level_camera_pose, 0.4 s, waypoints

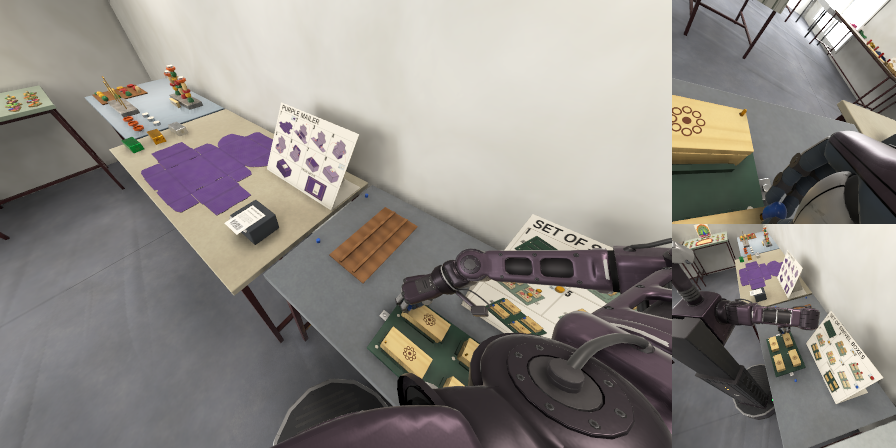R 190 577 218, 0 100 0, -100 0 -6, 8, tips 12 30 104, 20 50 105, 5 50 105, -8 36 48, -18 35 44. Base. Camera 646, 0 75 66, 100 0 0
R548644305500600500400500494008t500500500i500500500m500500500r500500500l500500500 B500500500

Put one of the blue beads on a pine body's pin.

R547645305500600500400500494000t500507498i499497499m501497499 B500500501
